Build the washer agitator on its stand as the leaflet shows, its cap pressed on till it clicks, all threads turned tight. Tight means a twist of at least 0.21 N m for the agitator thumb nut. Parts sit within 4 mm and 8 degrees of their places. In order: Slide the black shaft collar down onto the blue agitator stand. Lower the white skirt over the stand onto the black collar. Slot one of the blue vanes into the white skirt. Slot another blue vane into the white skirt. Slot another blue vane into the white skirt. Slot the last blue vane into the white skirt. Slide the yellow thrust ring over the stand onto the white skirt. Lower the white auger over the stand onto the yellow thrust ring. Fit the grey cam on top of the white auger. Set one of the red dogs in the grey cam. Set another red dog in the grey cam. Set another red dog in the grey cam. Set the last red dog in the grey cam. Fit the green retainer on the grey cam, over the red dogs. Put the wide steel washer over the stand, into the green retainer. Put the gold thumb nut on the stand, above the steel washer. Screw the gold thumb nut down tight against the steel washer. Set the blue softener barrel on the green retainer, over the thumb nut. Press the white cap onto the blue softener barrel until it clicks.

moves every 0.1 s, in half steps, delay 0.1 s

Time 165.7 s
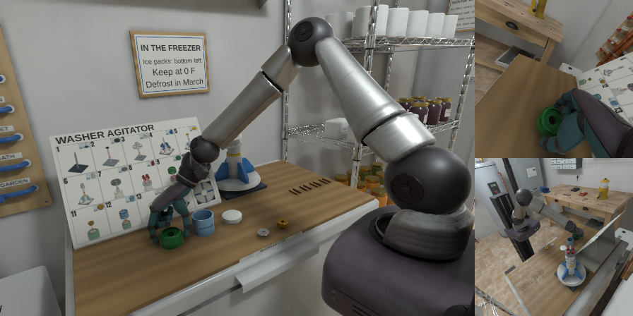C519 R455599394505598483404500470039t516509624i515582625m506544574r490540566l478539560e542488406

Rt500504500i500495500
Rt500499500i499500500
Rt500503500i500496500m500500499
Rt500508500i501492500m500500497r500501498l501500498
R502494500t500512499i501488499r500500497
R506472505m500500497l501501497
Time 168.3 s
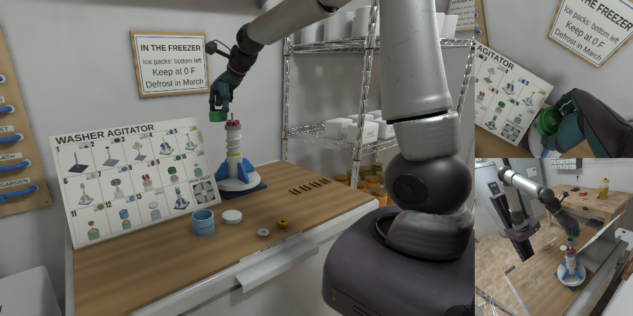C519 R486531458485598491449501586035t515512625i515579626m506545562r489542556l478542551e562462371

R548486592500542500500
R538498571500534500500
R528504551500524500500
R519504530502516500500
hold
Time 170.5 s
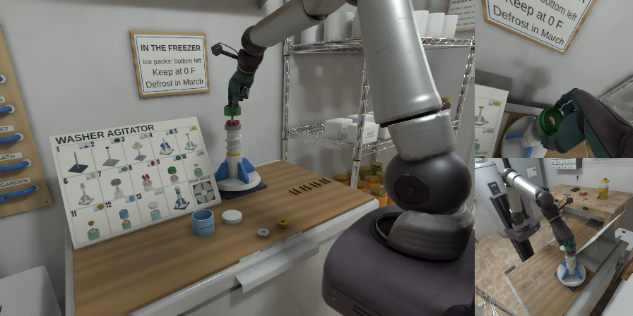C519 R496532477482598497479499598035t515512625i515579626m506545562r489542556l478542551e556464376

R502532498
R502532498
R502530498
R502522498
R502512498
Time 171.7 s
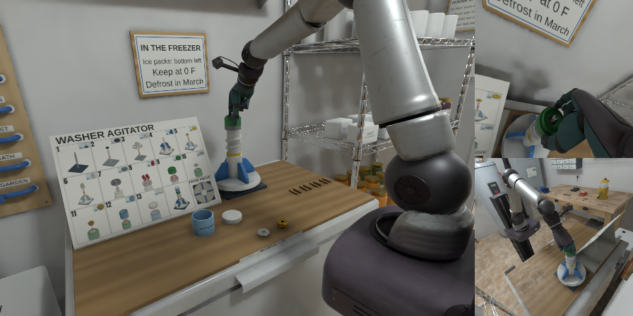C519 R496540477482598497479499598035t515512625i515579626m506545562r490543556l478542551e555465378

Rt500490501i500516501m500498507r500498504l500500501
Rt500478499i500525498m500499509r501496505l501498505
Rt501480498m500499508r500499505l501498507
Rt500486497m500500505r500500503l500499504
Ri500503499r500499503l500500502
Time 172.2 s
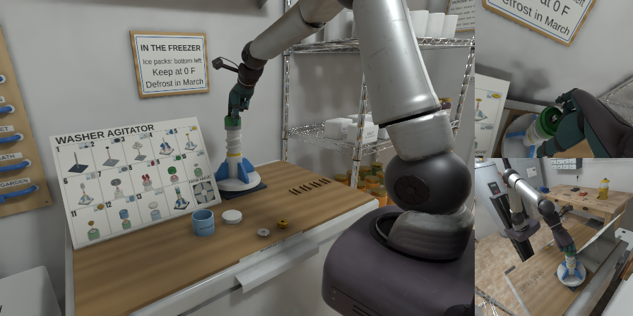C519 R496541477482598497479499598067t515491624i515604624m506543573r490540562l479540557e555465378

Rm500501501r500500502l500500502
Rr500500502
R502484498t500515501i500488501r500501502l501499502
R502458498t500518498i500489502r500500502
R503434492t500516495i500487500
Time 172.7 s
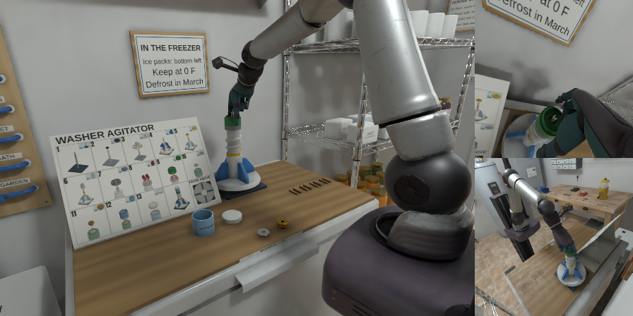C519 R496539477482598497479499598054t515500624i515595625m506544574r490540565l479539560e555465377

R506426479500502500500t500512488i500488490
R514438449500508498500t501511485i500489487
R522464414500514496500t500506491i501489484
R529496386501522494500i500497495
R532532375501526494500t500506498i500496502m500500499r500500499l500500499
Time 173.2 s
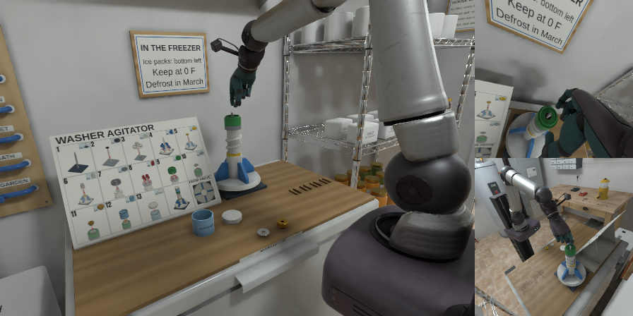C519 R497529469483599498483499599032t516515609i516579611m506544574r490540566l479539560e559462370

R532564377501530492500t501503498i501498498m500499500r500501500
R529590384499530492500t500505500i501494497m500500499r500500499
R528604392499528492500t501509500i502489494m500500497r500500497l500500498
R528612396499528492500t500501499i499502500m500501500r500500501l500500501
R527614398499528492500t500497498i499504499m500500501l500500501
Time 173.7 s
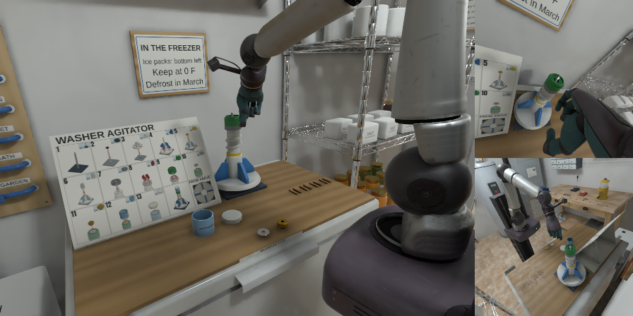C519 R503543446488599501502499600020t516522608i517570608m506544572r490540564l479539558e566459357

R525614398499528492500r500500502
R525614398499528494500
R525614398499528494500t500499500i500500499
R527614398497528494500
R527614398497530494500
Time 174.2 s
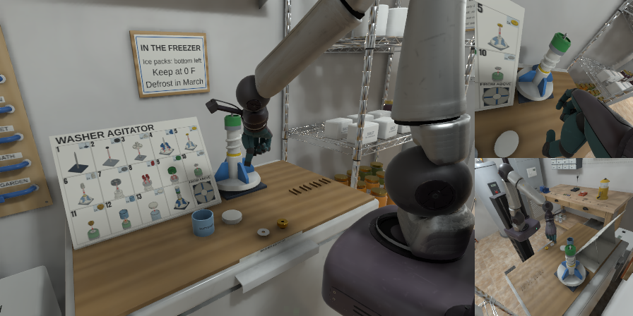C519 R508566426493600502521499598027t516518606i516576608m506544574r490540566l479539560e564459355

R527612400497530494500
R525610402497528494500
R524602410497526494500
R523592420497522494500
R519574436496518496500
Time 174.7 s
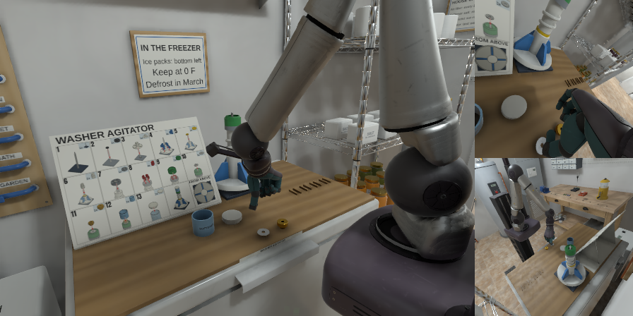C519 R513589405498600501540500592027t516518606i516576607m506544574r490540566l479539560e546463355

R515556451498514498500
R512536467498510498500
R508520483
hold
hold
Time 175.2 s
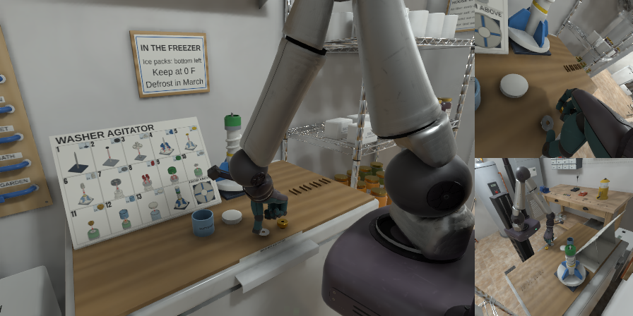C519 R515597399500600500546500589027t516518606i516576607m506544574r490540566l479539560e539466354

hold
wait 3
R502512500
R500524500500500502500
R500532500
R500530500
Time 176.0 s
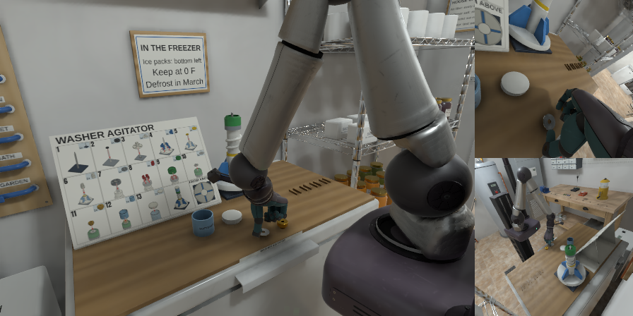C519 R515599399500600500546500589027t516518606i516576607m506544574r490540566l479539560e537467354

R502520500
hold
R504504500
hold
hold
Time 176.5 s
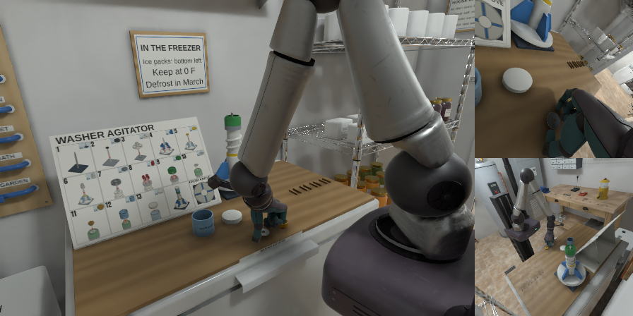C519 R515603399500600500546500589027t516518606i516576607m506544574r490540566l479539560e533470354

hold
Rt501505500i501495500
hold
hold
Ri500495500
Rt500501500
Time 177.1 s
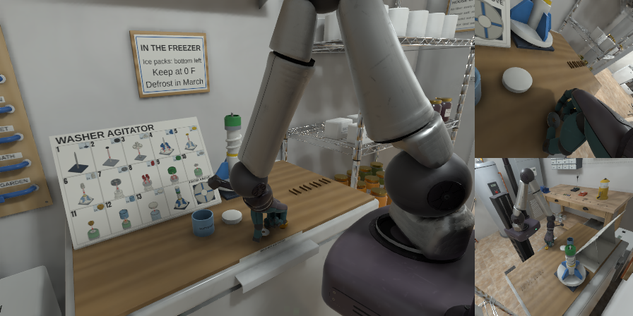C519 R515603399500600500546500589020t517523606i517571607m506544574r490540566l479539560e533470354

Ri500495501
Rt500496500i501495500
Ri501495500
Ri501495500
Ri500495500
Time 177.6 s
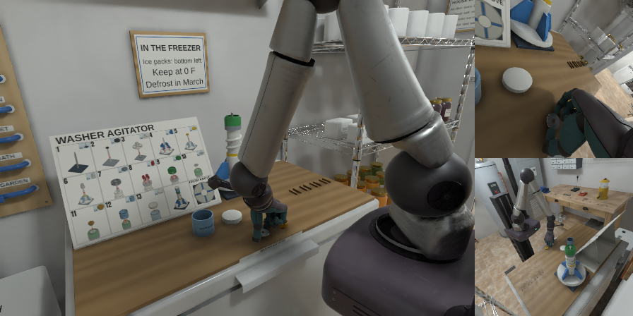C519 R515603399500600500546500589019t517520606i518564608m506544574r490540566l479539560e533470354

Ri500495500
Ri500495500
Ri501495500
Rt500502500i501499499
Rt500505499i501497498m500500497r500500497l500501498
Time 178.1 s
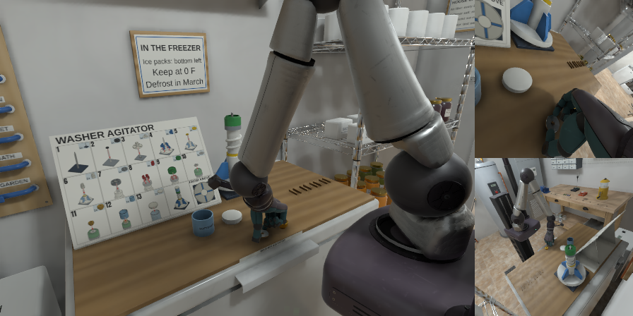C519 R515603399500600500546500589018t517518607i518559609m506544574r490540566l479539560e533470354

Rl501500497
R502496500t500505499i500495498m500500497r500500497
R501474510500498500500t500504498m500500497r500500497l501501497
R497448524500494500500
R493420547500488500500m500500497r500500497l500500498
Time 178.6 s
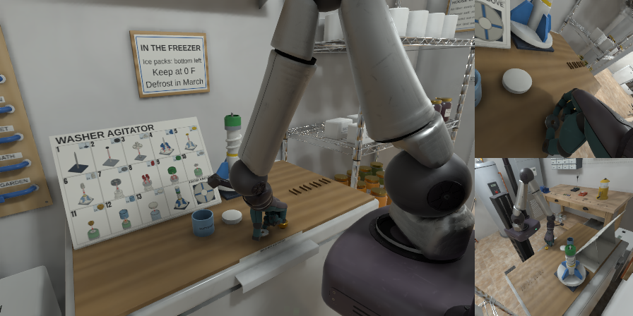C519 R515601399500600500546500589016t517521608i518561609m506544570r490540562l479540556e533469354

R488400571500480500500m500500497r500500497l500500498
R484388587500476500500
R483382597500472500500m500500497r500501498l500501498
R483382599500472500500
R483382601500472500500
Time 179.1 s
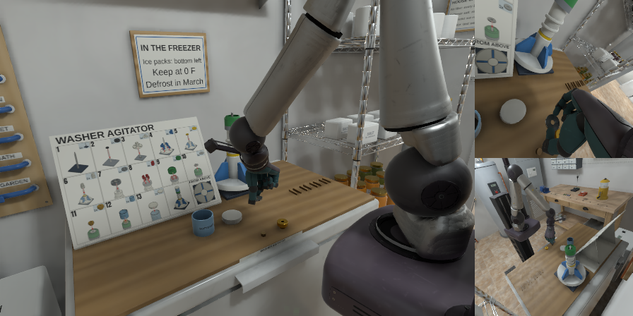C519 R511582413500600499533501594016t517521608i518561609m506544565r491541558l479540553e550462356

R483384603502472500500m500501499r499501499l500501499
R482386605502470500500
R482388607502470500500
R480390608500472500500
R479394612500472500500
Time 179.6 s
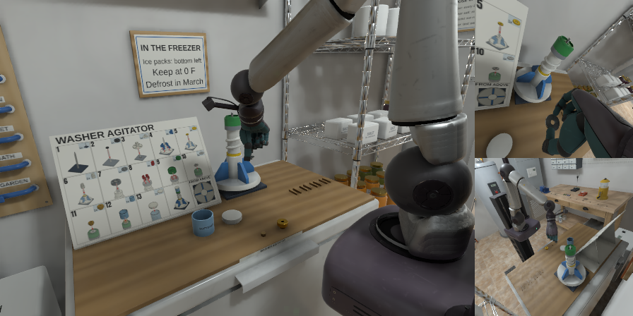C519 R507559434500600499514500599017t517521608i518561609m506545564r490542557l478542552e561459356

R479396614500472500500
R479398616502472500500
R479402616502472502500
R479410618502472502500
R481424621500470502500
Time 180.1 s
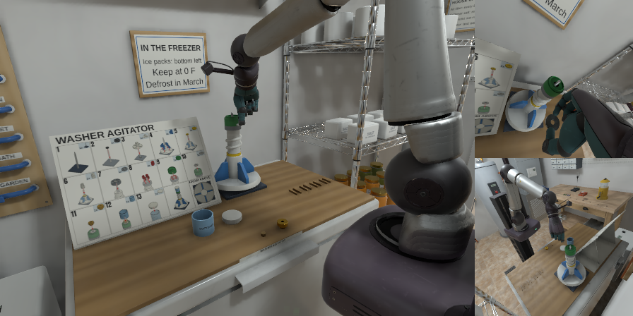C519 R502539456500600499496501600017t517521608i518561609m506545564r490542557l478542552e560460362

R481448615502474500500
R483472603502478500500
R487492581502484500500
R491500559502488502500
R496502536
